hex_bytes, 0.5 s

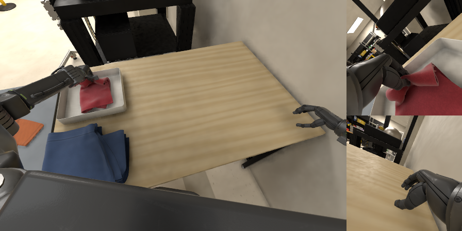R 503 500 297, -40 86 32, -7 -37 93, 37, tips 13 15 105, 17 64 106, 4 64 106, -11 64 102, -23 66 92. L -427 542 568, -8 96 27, 26 28 -92, 3, tips 10 -28 105, 19 -42 106, 3 -44 108, -11 -40 103, -23 -39 92. Base. Head 8 58. Camera 602, 0 85 53, 100 0 0

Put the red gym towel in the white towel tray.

8008008008008008008A58008008008008008008008008008008008008008008008226A77D2754818819FFF800800800800800800800800800800800800800800800800800800800800
